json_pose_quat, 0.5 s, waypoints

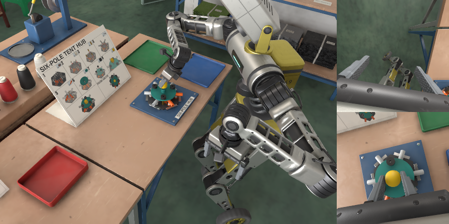R 359 -188 112, 31 -27 -91, -65 -76 1, 37. L 271 377 240, 0 0 -100, 60 -80 0, 110. Base. Camera 558 859 997, -15 -68 -71, -98 18 4
{"right": {"position": [0.359, -0.188, 0.112], "rotation": [0.076, 0.918, -0.335, 0.198], "gripper": 0.037}, "left": {"position": [0.271, 0.377, 0.240], "rotation": [0.000, 0.948, 0.318, -0.001], "gripper": 0.110}, "base": [0.000, 0.000, 0.000]}

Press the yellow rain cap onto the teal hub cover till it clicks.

{"right": {"position": [0.357, -0.184, 0.102], "rotation": [0.074, 0.918, -0.336, 0.196], "gripper": 0.027}}
